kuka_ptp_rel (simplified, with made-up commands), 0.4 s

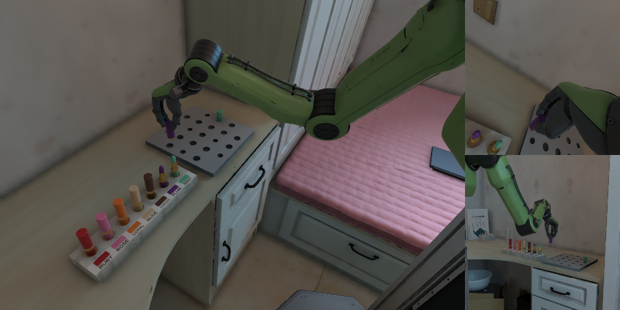R joints 20 18 94 -81 29, 575 -319 148, 0 0 -100, 86 -50 0, 11, tips 15 34 124, 24 60 125, 6 61 125, -10 42 56. Torso joints 767. Camera 370 276 601, 5 -74 -67, -99 -12 6

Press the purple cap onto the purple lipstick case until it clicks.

PTP_REL {A1 -1.79, A2 -8.75, A3 5.01, A4 -0.05, A5 -14.34}
GRIP(0.0)
